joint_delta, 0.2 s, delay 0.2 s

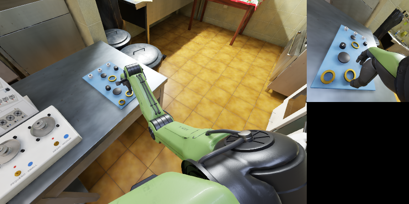R joints 35 -3 74 -72 -4, 666 -125 74, -1 0 -100, 100 8 -1, 64, tips 15 8 124, 24 87 126, 7 87 126, -10 40 66. Torso joints 807. Base. Head -26 54. Camera 115 -32 672, 52 -25 -81, -44 -90 0

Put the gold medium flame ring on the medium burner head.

R491500474538500501t500499500i500500500m500500500r500500500 B500500500 E500500
